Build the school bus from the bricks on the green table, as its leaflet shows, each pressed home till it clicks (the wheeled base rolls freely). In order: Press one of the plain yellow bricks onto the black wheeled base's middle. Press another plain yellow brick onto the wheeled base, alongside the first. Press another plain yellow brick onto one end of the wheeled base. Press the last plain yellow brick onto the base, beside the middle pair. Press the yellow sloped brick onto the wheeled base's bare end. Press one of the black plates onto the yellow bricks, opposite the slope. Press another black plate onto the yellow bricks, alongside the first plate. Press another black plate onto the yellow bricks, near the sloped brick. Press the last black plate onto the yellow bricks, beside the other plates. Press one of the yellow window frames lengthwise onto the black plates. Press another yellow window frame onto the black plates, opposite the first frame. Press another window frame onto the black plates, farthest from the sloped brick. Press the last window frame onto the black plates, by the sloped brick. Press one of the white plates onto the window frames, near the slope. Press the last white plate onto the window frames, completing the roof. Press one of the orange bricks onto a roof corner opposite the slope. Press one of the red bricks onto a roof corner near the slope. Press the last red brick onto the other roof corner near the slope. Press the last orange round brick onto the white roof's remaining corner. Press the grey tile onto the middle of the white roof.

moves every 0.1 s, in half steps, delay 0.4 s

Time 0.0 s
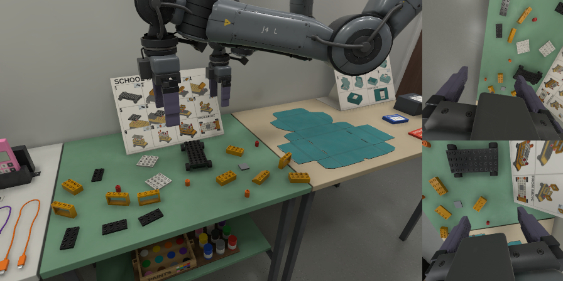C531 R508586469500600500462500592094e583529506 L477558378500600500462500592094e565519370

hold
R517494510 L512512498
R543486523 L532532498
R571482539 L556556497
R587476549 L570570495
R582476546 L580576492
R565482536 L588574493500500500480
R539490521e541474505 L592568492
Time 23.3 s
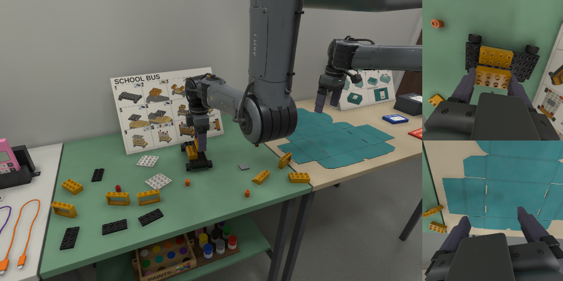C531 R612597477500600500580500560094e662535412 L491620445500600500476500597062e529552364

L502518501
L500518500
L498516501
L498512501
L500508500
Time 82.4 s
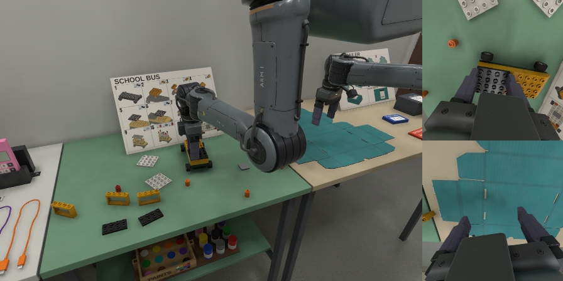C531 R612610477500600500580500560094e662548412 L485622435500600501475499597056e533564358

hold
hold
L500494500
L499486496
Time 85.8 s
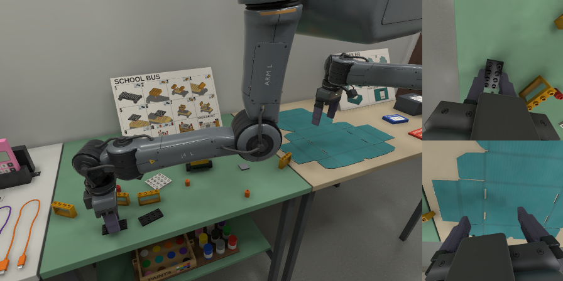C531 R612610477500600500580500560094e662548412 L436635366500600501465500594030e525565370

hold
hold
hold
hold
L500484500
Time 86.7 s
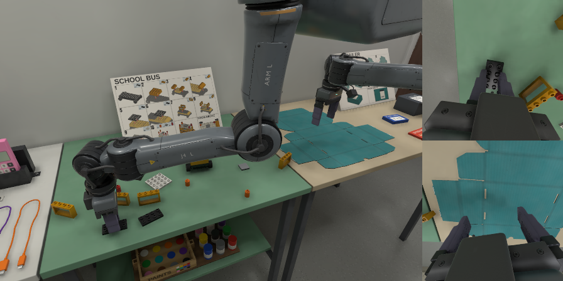C531 R612610477500600500580500560094e662548412 L436635366500600501465500594024e525565370

L554466587500554500500e544498509
L564480601499560498500
L564486603499560498500
L562490604502560499500
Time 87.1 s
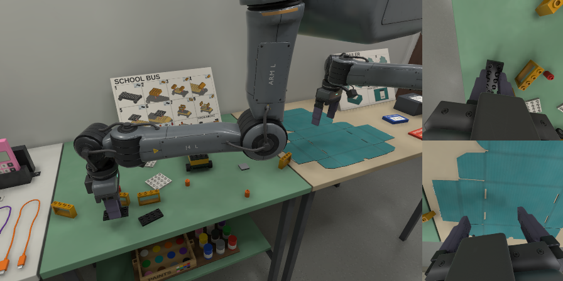C531 R611610477500600500580500560094e662548412 L439624371500600500477500597024e528565371

L563492606502562499500
L563492607502562499500
L563490606502560499500
L565492605499560498500
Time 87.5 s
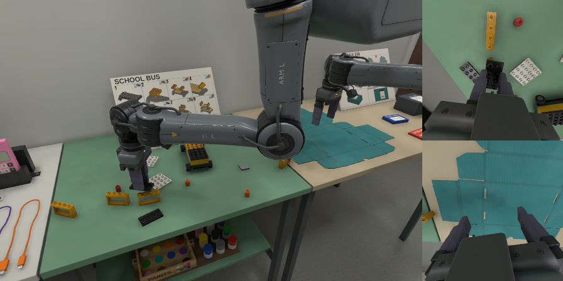C531 R612610477500600500580500560094e662548412 L452619393500600499522501598024e538564370

L565494605499560498500
L563498607502560499500
L563500606502560499500
L559500600500556500500
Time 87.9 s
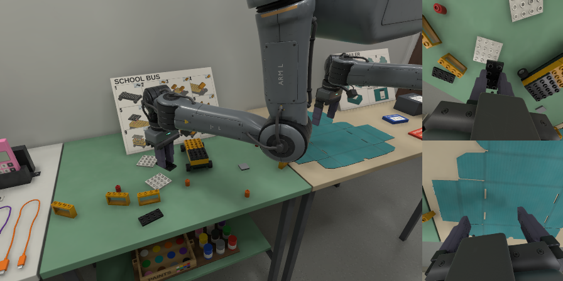C531 R612610477500600500580500560094e662548412 L467617416500600500563500577024e541564367

L555502591500546500500
L540508566501528498500
L525514541
L513510519
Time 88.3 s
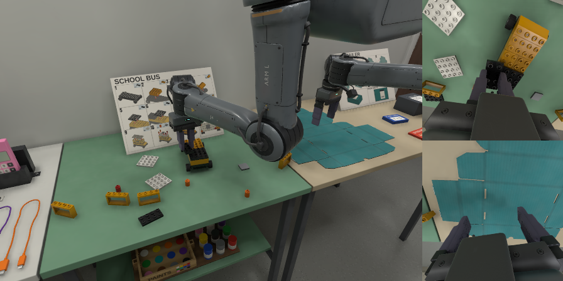C531 R612610477500600500580500560094e662548412 L481617439500600500591500541024e535565369

hold
hold
hold
L497508503500498500500
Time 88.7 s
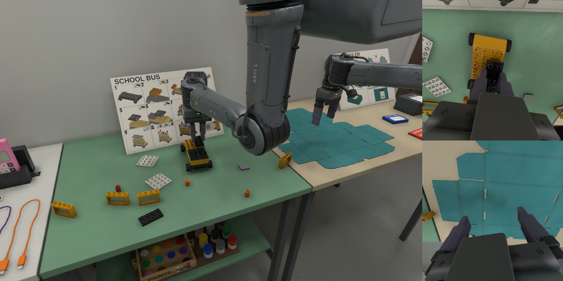C531 R612610477500600500580500560094e662548412 L489618452501600500597499525024e530565375

L497514503
L496510501
L498506501
L500504500
L502502499
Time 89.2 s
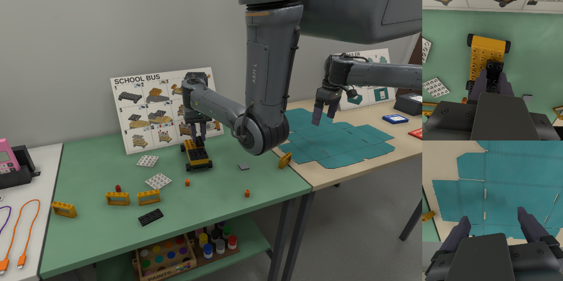C531 R612610477500600500580500560094e662548412 L489619452501600500597499525024e529565375

L502502499
L500504500
hold
L499504498
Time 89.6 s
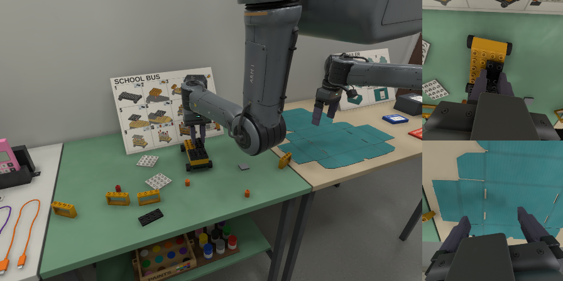C531 R612610477500600500580500560094e662548412 L488621453501600500597499526024e528565375

L499504498
hold
hold
L499512498
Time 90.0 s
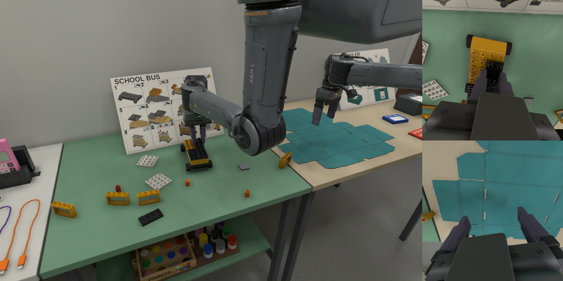C531 R612610477500600500580500560094e662548412 L488621453501600500597499526024e527565374

L499518498
L501524496
L500530492
hold
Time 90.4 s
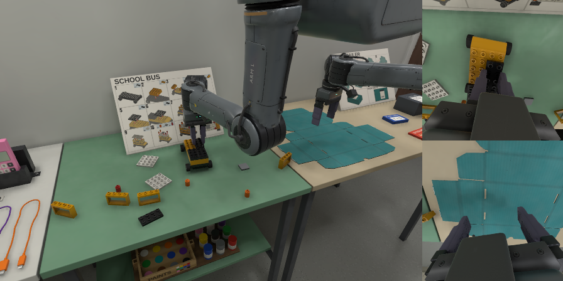C531 R612610477500600500580500560094e662548412 L488621453501600500597499526024e527565374

L501524489
L503514489
L501504489
L500502492
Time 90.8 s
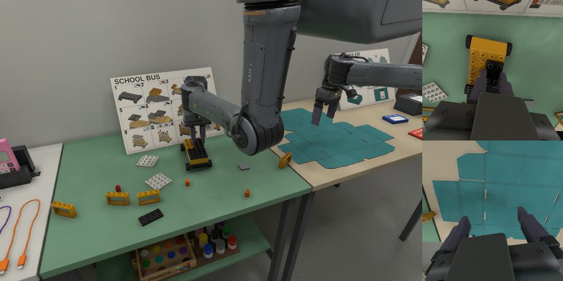C531 R611610477500600500580500560094e662548412 L488622454501600501597499526024e526565374

hold
L499502498
hold
hold
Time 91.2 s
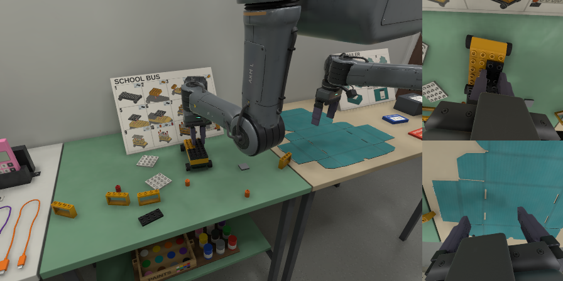C531 R612610477500600500580500560094e662548412 L488622453501600501597499526024e527565374

L499502498498498501510
L499502498498498501506
hold
hold
